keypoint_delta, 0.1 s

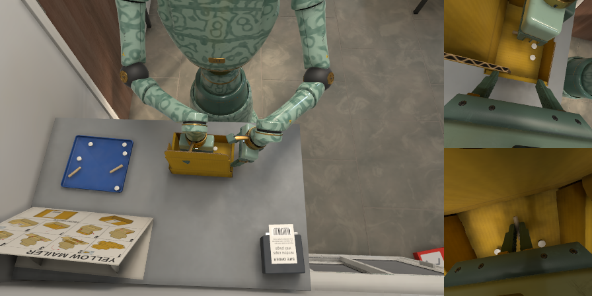R -92 1010 368, -2 98 -17, -100 0 7, 8. L 37 952 368, -44 90 3, 7 0 100, 79. Base. Camera 1029, -1 93 37, 100 1 0

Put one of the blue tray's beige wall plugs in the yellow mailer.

R498502500517499498487499500 L498510500503500507503503498 B500500500
